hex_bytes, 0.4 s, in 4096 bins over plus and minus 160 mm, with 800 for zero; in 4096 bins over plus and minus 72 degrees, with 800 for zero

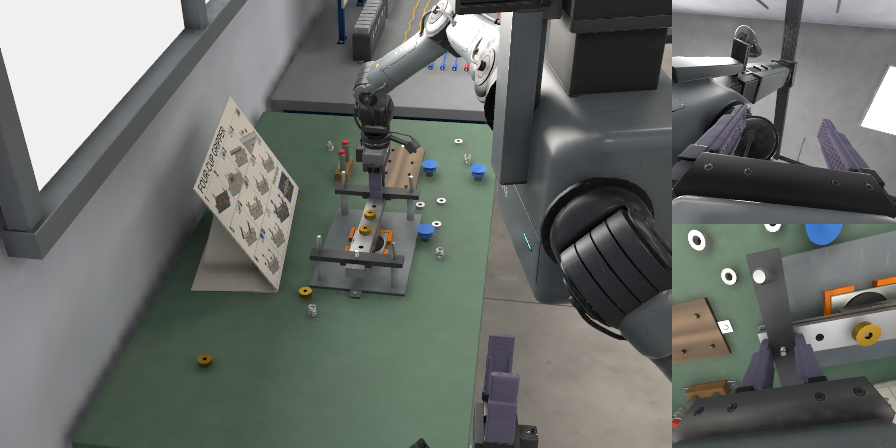R 54 1105 1764, 1 100 0, -21 0 -98, 30. L 156 676 711, 8 -95 31, -13 -32 -94, 94. Base. Camera 1191, -2 56 83, 100 4 0

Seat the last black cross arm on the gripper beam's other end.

7F27FA814800800800FFF800800800800800800000800800800
